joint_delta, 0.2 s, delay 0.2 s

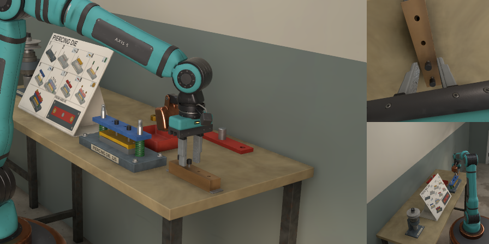R joints 68 8 104 0 68 -150, 314 -610 53, 0 0 -100, -99 14 0, 35. Base. Camera -795 -1626 590, 70 66 -28, 69 -72 3

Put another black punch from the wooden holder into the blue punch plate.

R500500500500501500465 B500500500
